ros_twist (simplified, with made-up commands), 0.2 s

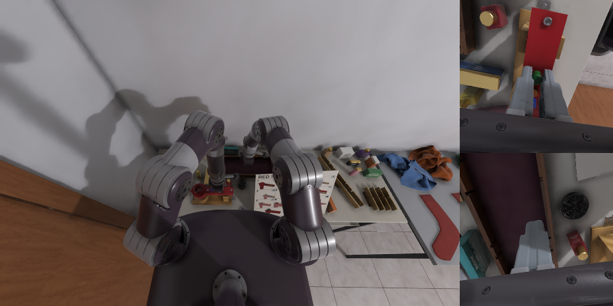R 486 -103 900, 0 0 -100, -100 1 0, 0. L 325 55 915, 1 0 -100, -100 1 -1, 14. Base. Head 0 56. Camera 15 -1 1727, 56 0 -83, 0 -100 0

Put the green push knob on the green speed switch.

right_twist: {linear: {x: 0.000, y: 0.000, z: 0.000}, angular: {x: 0.00, y: 0.00, z: 0.00}}
right_gripper: {position: 0.000}
left_twist: {linear: {x: 0.001, y: 0.000, z: -0.011}, angular: {x: 0.00, y: 0.00, z: 0.00}}
left_gripper: {position: 0.010}
cmd_vel: {linear: {x: 0.000, y: 0.000}, angular: {z: 0.00}}
head: {pan: 0.00, tilt: 0.00}
